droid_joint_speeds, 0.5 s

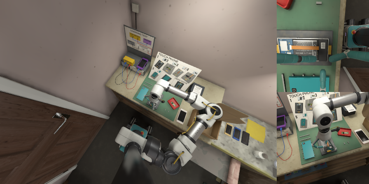R joints 100 26 -92 114 -88 88 120, 401 11 858, 0 0 -100, -84 54 0, 33, tips 0 -23 167, 20 12 168, -20 11 168. Torso joints 258. Camera 133 20 1755, 32 16 -93, 45 -89 0

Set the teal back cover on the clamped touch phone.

[0.01, -0.20, 0.03, -0.29, 0.03, 0.02, -0.39, 0.63, 0.000, -0.033, 0.053, 0.027, 0.015, 0.053, -0.027, 0.016, 0.054, 0.000]
